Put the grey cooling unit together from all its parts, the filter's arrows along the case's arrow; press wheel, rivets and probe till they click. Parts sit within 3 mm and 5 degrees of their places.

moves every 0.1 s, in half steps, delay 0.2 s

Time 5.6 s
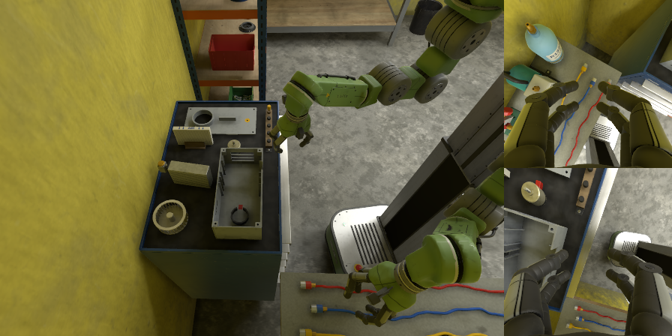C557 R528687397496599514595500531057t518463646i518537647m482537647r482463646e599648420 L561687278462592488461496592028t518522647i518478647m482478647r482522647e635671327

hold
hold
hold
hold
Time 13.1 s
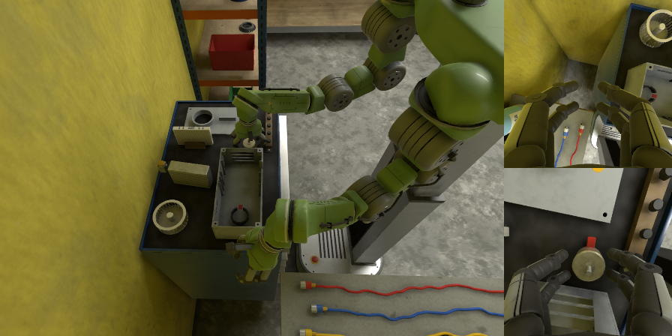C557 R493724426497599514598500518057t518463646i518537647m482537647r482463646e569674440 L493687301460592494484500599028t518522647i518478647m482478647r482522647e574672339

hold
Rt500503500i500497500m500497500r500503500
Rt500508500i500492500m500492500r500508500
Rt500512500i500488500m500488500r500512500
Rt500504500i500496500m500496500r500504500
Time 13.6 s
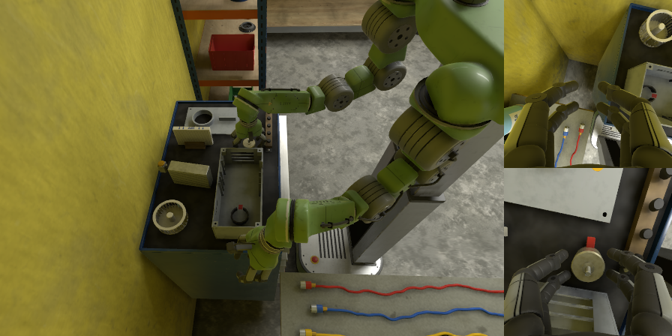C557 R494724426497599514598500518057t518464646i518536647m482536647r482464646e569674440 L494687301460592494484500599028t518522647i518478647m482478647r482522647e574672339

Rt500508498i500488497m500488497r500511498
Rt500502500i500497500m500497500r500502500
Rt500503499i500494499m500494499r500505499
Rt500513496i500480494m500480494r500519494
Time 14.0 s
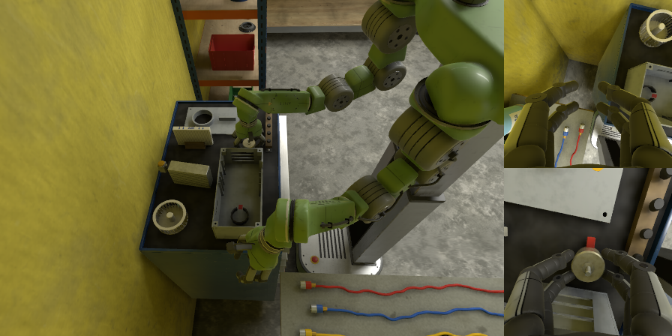C557 R494724426497599514598500518037t518473646i518527646m482527646r482473646e569674440 L494687301460592494484500599028t518522647i518478647m482478647r482522647e574672339

Rt500524491i500466485m500466485r500534486
Rt500527489i500463481m500463482r500538482
R503498501t500525489i500464482m500465483
R503488501t499522491i500466484m500467485r500533485
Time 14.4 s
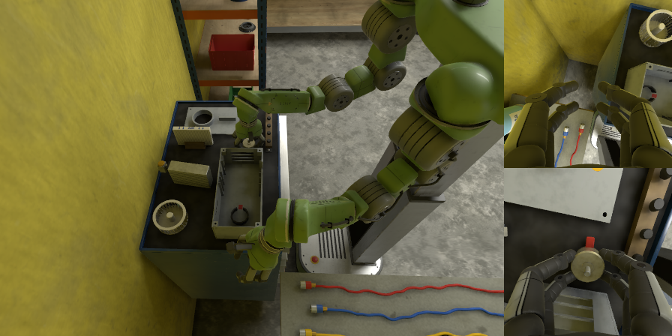C557 R494724426497599514598500518031t519476646i518523646m482523646r482476646e569674440 L494687301460592494484500599028t518522647i518478647m482478647r482522647e574672339

R503472501t499520492i500469486m500470486r500530487
R499446498t499518493i500471488m500472488r500528489
R497424495t499517493i500472488m500474489r500526489
R495416487500502500500t499517494i500473489r500526490
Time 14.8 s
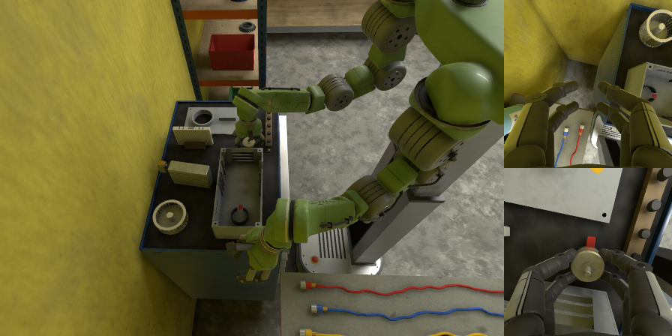C557 R494722426497599514598500518030t520477645i518523646m482522646r482477645e569673440 L493687301460592494484500599028t518522647i518478647m482478647r482522647e574672339

R491420480i500474489m500475490r500525490
R486426471500502500500
R484432463
R482442455t498517494m501476490
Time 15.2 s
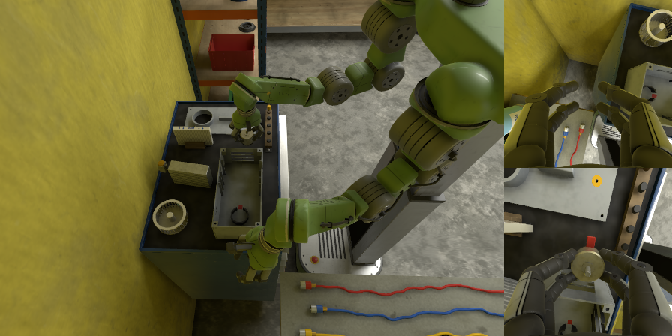C557 R492706423497599514599500517030t520477646i518523646m482522646r482477646e565664438 L494687301460592494484500599028t518522647i518478647m482478647r482522647e574672339

R480450447500502500500t498516494i501474490m501476490r501525490
R480460438i501475490m501476490
R479468429i501475490m501476490r501524490
R482478425498502501500
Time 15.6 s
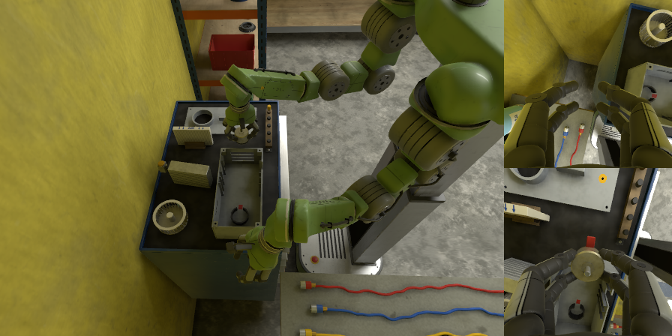C557 R488694414498599514599500516030t519477646i518523646m482523646r482477646e558655433 L494687301460592493484500599028t518522647i518478647m482478647r482522647e574672339

R486486421t499517494i501474489m501476490r501525490
R489494413
R492500406i501473489m501475490r501526490
R497504399498502501500
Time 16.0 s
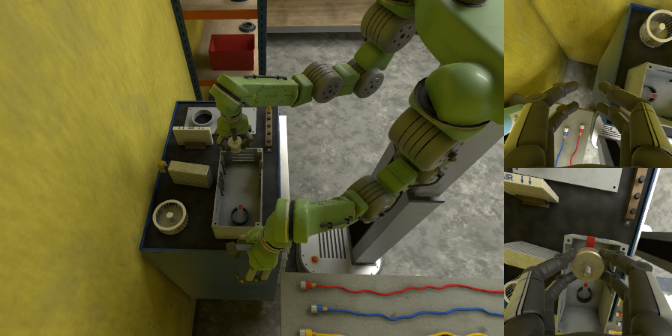C557 R483690398498599514599500514031t519477646i518523646m482523646r482476646e551650424 L493687301460592493484500599028t518522647i518478647m482478647r482522647e574672339

R503506393i501474489m501476490r501525490
R510510390499502503500e482486430
R517512393499502503500i501475490m501476490r501525490
R522516403
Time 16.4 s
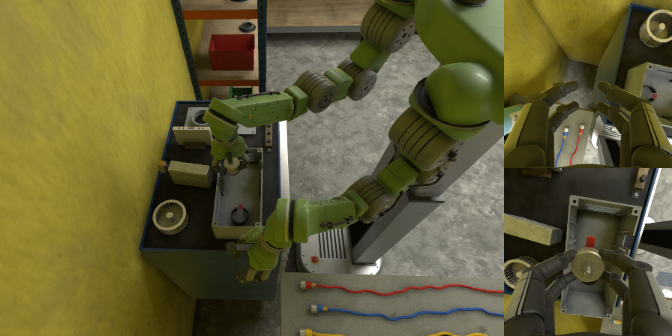C557 R482690377499599514599499513030t519477646i518523646m482522646r482476646e544648412 L493687301460592493484500599028t518522647i518478647m482478647r482522647e574672339

R522518420496502502500
R518520449t499516494i501475490m501477491r501524491
R512518475
R507512496i501475490m501477491r501524491
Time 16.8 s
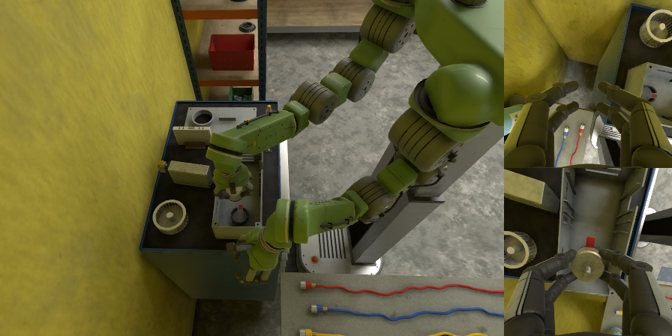C557 R485694356498599515599500512031t519477646i518523646m482522646r482476646e542645399 L494687301460592494484500599028t518522647i518478647m482478647r482522647e574672339

R504504503i501475490m501476491r501525490
Rt499517494i501474490m501476491r501525490
Ri501474490m501476491r501525490
Ri501474490m501476490r501525490
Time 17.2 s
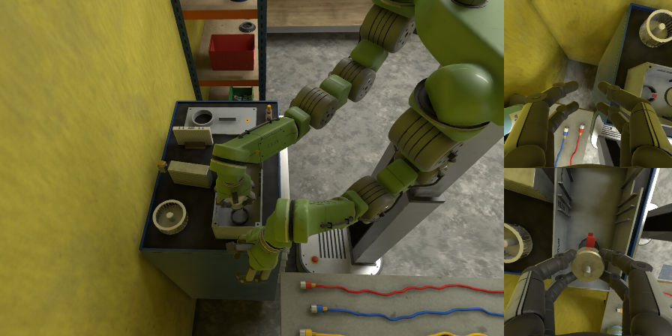C557 R485697353498599514599500512031t519477646i518523646m482522646r482476646e543647398 L494687301460592494484500599028t518522647i518478647m482478647r482522647e574672339

Ri501475490m501476490r501524490
Rt499516494i501475490m501477491r501524491
Ri501475490m501477491r501524491
R506496506i501475490m501477491r501524491
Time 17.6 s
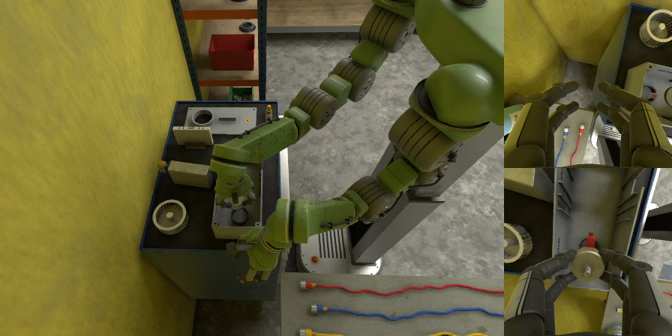C557 R485697352498599514599500512031t519477646i518523646m482523646r482476646e543647398 L494687301460592494484500599028t518522647i518478647m482478647r482522647e574672339

Ri501475490m501477491r501524490
R506496506i501475490m501476490r501525490
Ri501475490m501476490r501525490
Ri502475490m502476490r502525490
Ri502475490m502476491r502525490
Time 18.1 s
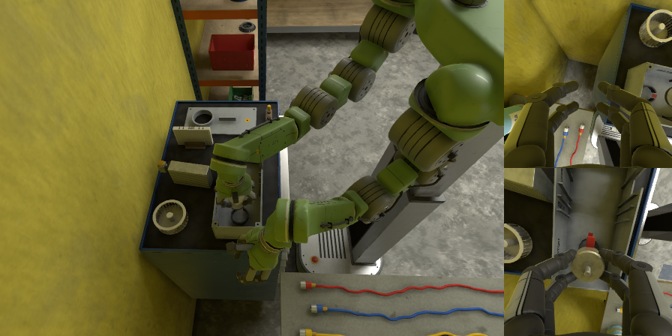C557 R486697353498599514599501512031t519477646i518523646m482523646r482476646e543647398 L494687301460592494484500599028t518522647i518478647m482478647r482522647e574672339

R505502504i502475490m502476491r502525490
R505512504i502475490m502476490r502525490
R505530504i502475490m502476490r502525490
R506548506499498498500i502475490m502476491r502525490
R507562505i502475490m502476491r502525490
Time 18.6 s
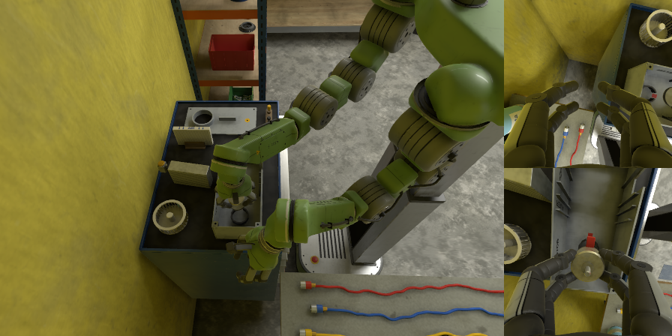C557 R486699353498599514599500512031t519477646i518523646m482523646r482476646e543648398 L494687301460592494484500599028t518522647i518478647m482478647r482522647e574672339

R505566504i502475490m502476491r502525490
R504560503i502475490m502476490r502525490
R505550504i502475490m502476490r502525490
R505536504i502475490m502476491r502525490
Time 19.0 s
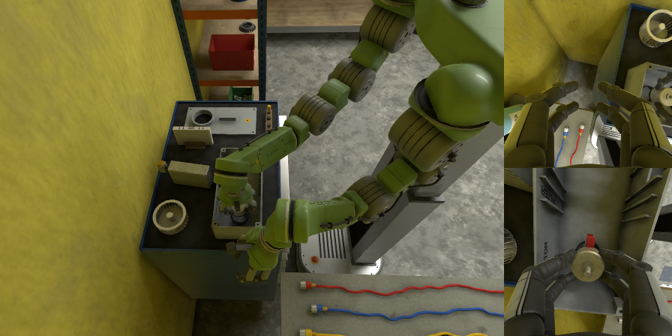C557 R486712353499599514599499513031t519477646i518523646m482523646r482476646e543655398 L493687301460592494484500599028t518522647i518478647m482478647r482522647e574672339

R505526504i502475490m502476491r502525490
R504514503i502475490m502476491r502525490
R505512504i502475490m502476491r502525490
R504510503i502475490m502476491r502525490
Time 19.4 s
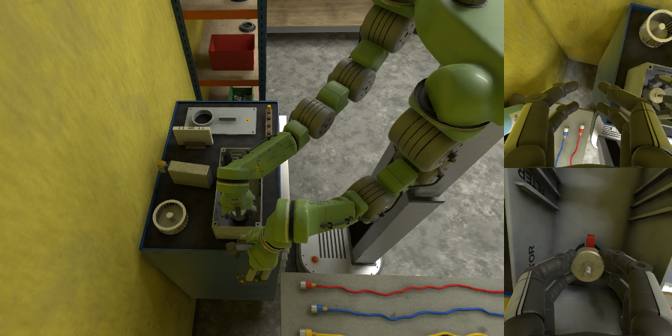C557 R486720353499599514599499513031t519477646i518523646m482523646r482476646e544659399 L494687301460592494484500599028t518522647i518478647m482478647r482522647e574672339

R505510504i502475490m502476491r502525490
R505506504i502475490m502476491r502525490
Ri502475490m502476491r502525490
Ri502475490m502476490r502525490
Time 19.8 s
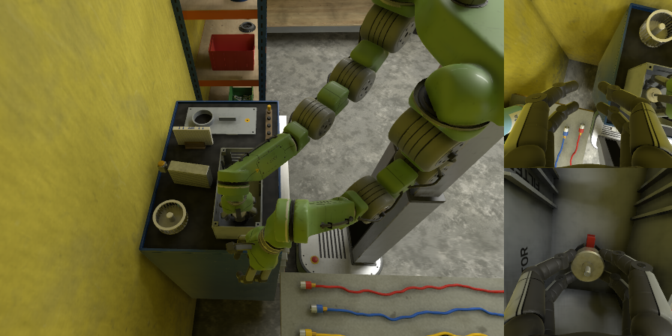C557 R486722353499599513599500513031t519477646i518523646m482523646r482476646e544660399 L494687301460592494484500599028t518522647i518478647m482478647r482522647e574672339

Ri502475490m502476491r502525490
Ri502475490m502476491r502525490
R504500503t499508497i501487496m501488496r501513496
Rt500499500i500499500m500499500r500501500
Ri500501500m500501500r500499500
Rt500499500i500501500m500501500r500499500
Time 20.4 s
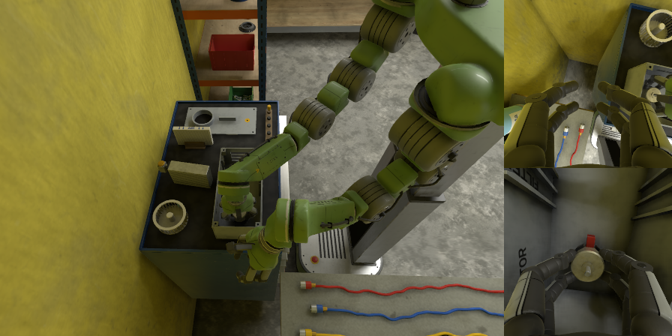C557 R486723353498599513599500513032t519476646i518524646m482523646r482476646e544660399 L494687301460592494484500599028t518522647i518478647m482478647r482522647e574672339

Rt500498500i500501500m500502500r500498500
Rt500498500i500501500m500502500r500498500
Rt499495500i500505500m500506500r500495500
Rt499495500i500506500r500495500
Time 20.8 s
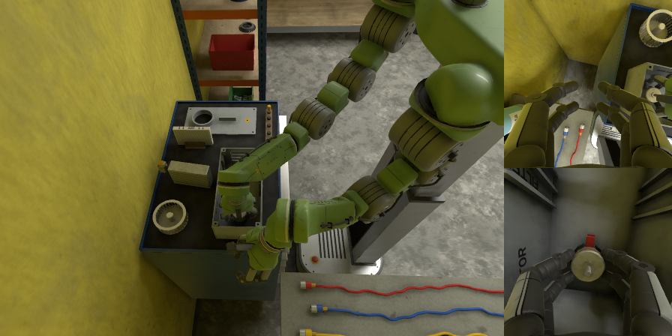C557 R486723353499599513599500513037t519473646i518527646m482526646r482474646e544660399 L494687301460592494484500599028t518522647i518478647m482478647r482522647e574672339

Rt499497500i500504500
hold
R503492505
R503480505
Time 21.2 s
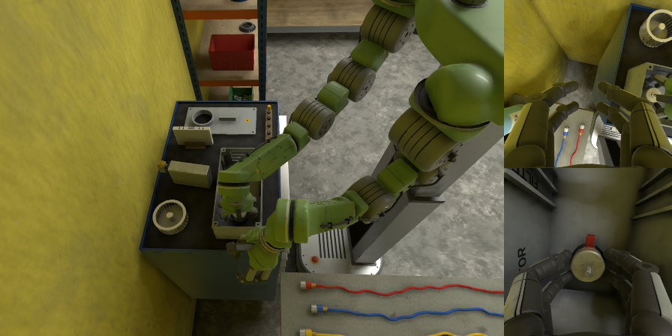C557 R486723353499599513599500513047t518469646i518532646m482531646r482469646e544660399 L494687301460592494484500599028t518522647i518478647m482478647r482522647e574672339

R505462504
R505444504
R504434503
R504430503
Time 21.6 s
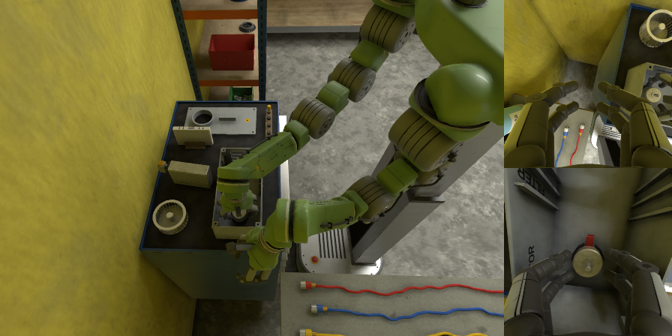C557 R486718353499599513599500513047t518469646i518532646m482531646r482468646e544659399 L494687301460592494484500599028t518522647i518478647m482478647r482522647e574672339

R505432504 L497500506
R505432504 L487500514
R502440512500498500500 L470504525
R501450527500494500500 L450510541500498500500
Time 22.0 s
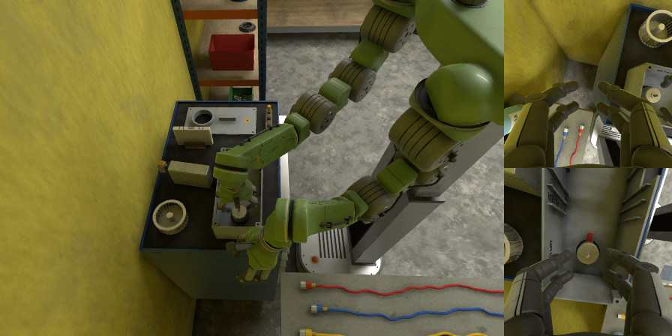C557 R486704353498599513599500513047t518469646i518532646m482531646r482468646e543653399 L493687301460592494484500599028t518522647i518478647m482478647r482522647e573672339

R500464550501488502500 L431516554501498497500
R501470572502478504500 L418518563
R504476591503468505500 L414520568499498498500
R506480602501464506500 L414522568500496500500
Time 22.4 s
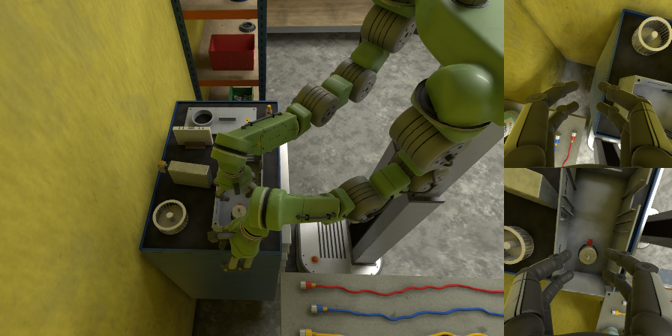C557 R486694360496599513598501519047t518469646i518532646m482531646r482468646e544649402 L481689310462592494483500598028t518522647i518478647m482478647r482522647e567673339

R509486604504462507500 L414520568500496500500
R513490607507462508500 L413522566500498500500
R515492606507462508500 L413522566500498500500
R517494607508462507500 L415524565500498500500
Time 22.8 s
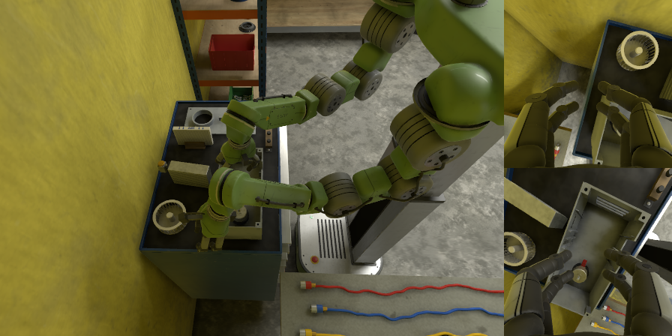C557 R486690380488599512590506543047t518469646i518532646m482531646r482468646e552653415 L463694323464593493481500598028t518522647i518478647m482478647r482522647e555672342

R519494606508462507500e549524555 L415526565500498500500e462490509
R524496606508462507500 L415528565502496499500
R529498607510462506500 L415530565
R531496606510464506500 L414532563500498500500
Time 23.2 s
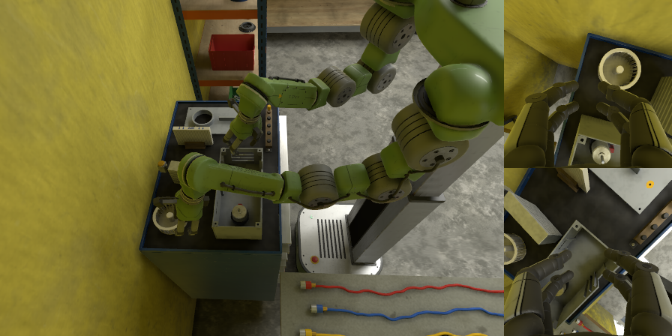C557 R490689401479597512575509566047t518469646i518532646m482531646r482468646e563658428 L445700337465593492479500598028t518522647i518478647m482478647r482522647e541668346

R533498607511464508500 L426540556501498502500
R538500607513464507500 L442538543501498502500
R542500607513464507500 L465536528
R546500605513464507500 L484532516
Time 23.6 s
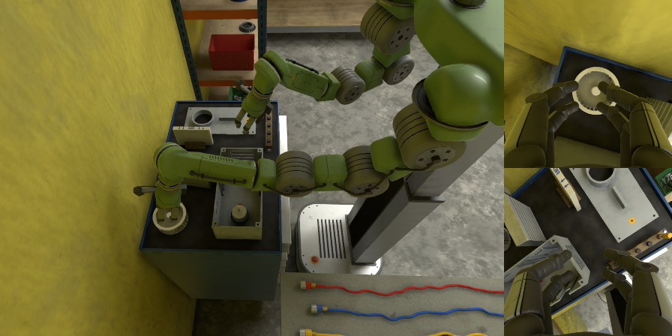C557 R496688422470595511554508584047t518469646i518532646m482531646r482468646e575666439 L428707349467594492477500597028t518522647i518478647m482478647r482522647e526661352

R547500602513466507500 L496524505
R546502593513472507500
R539502575509480504500
R526506552505490502500 L503500501
